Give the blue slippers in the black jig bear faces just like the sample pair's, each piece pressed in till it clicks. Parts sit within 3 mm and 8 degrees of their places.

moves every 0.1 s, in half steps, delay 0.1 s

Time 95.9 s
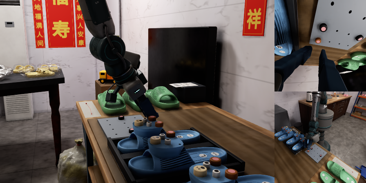C513 R509566454545581537464479591026e449427398

R497510500
R497504500
hold
hold
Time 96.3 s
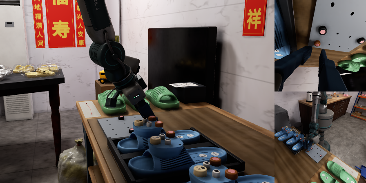C513 R509569454545581537464479591026e450430399

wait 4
R503508500499500498500
R507520502
R506526500
R502518499500500500500
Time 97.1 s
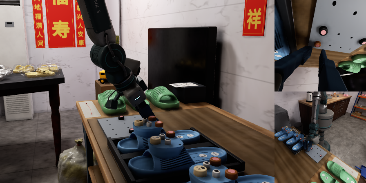C513 R510571455546581536464479591026e451432400

R497512497
R497506497500500500496
hold
R500498497
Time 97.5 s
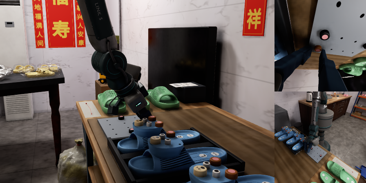C513 R510575455545581536464480591026e452435401

R500498497500500500492
hold
hold
hold
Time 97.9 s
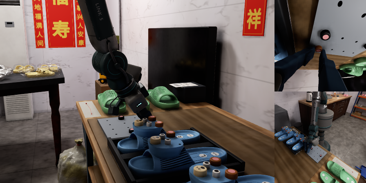C513 R510575454545582536464480591018e452435401

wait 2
R497484500
R497466497
R500440487
R504424473
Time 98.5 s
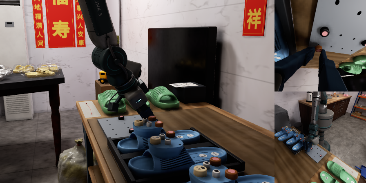C513 R510571454545581536464480591018e452433400

R509418455
R513424439
R516438423501500502500
R518448416
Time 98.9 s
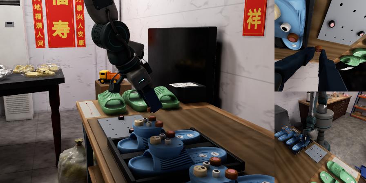C513 R512555444545581537464479591018e449420391

R520460409
R520468407
R520478404
R520484404
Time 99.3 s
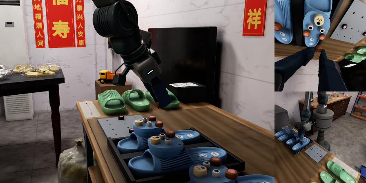C513 R517547426545581537464478591018e450411378

R520494404500500500500
R520500404
R520508407
R520514412500500500500
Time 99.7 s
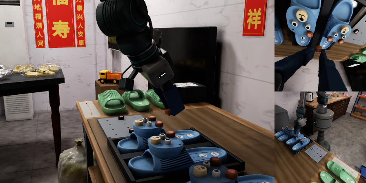C513 R521547406545581538464478591018e453408366

R516520429
R510520447
R505516466
R502512480
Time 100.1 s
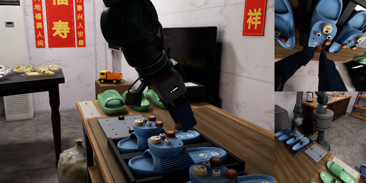C513 R524551392544581538464478590018e459410358

R499508490
R499504496
hold
hold
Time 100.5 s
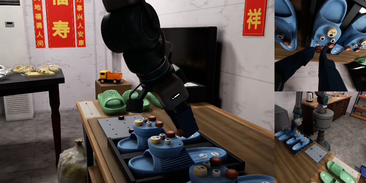C513 R525553391544581537464478591018e461412356

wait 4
R495504491
R491512484
R493514485
R496512495
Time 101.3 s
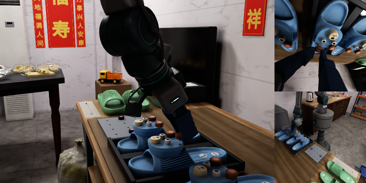C513 R524555389545581537464478591018e462413356

R497510500
R497508500
hold
hold
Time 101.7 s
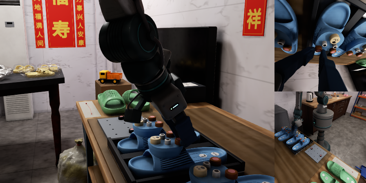C513 R524558389545581537464478591018e464415356

hold
R499514498
R500526500
R497528500
hold
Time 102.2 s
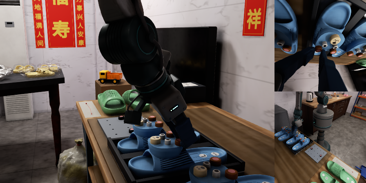C513 R524558389545581538464478591018e465416356

R499524498
hold
R499522498
R499510498
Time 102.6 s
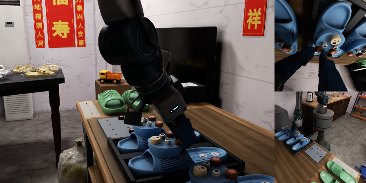C513 R524558389545581538464478590018e465416356

R496498498
R496494498
R497494500500498500500
hold
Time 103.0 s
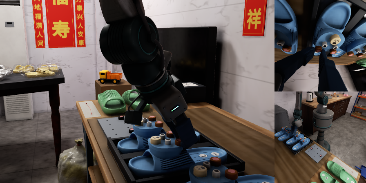C513 R524558389544581537464478591018e464415356

R497496497502498499510
R497496497502500499504
hold
hold
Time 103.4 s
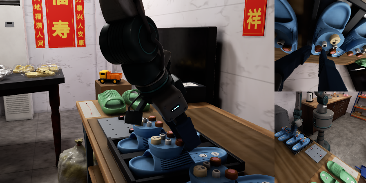C513 R524558389545581538463478590028e465415356

hold
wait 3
R497484500
R496468498
R490442495
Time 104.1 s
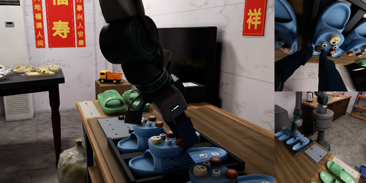C513 R524557389544581538463478590022e464415356

R481426490500500500528
R463416484
R448420479
R441432477
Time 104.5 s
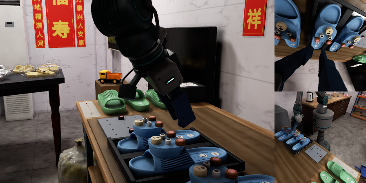C513 R520544387545581538463478590025e453404352

R444450477
R464474486
hold
R499500498
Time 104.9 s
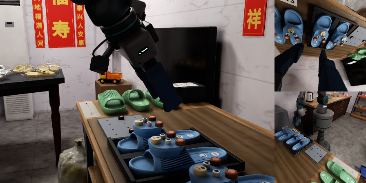C513 R510533383545581538463478590050e440395348

hold
hold
hold
hold
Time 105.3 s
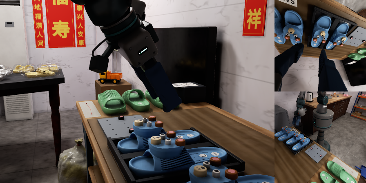C513 R510533383544581538463478590050e440395348

R497498500
hold
hold
hold
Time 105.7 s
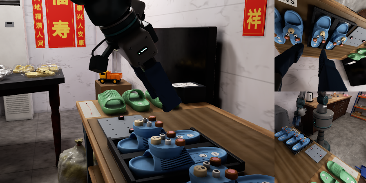C513 R510533383544581538463478590050e440395348

hold
hold
hold
hold
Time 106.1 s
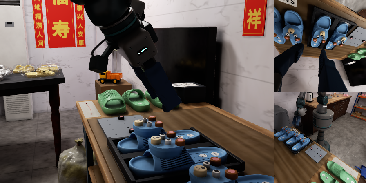C513 R510533383544581538463478590050e440395348

done
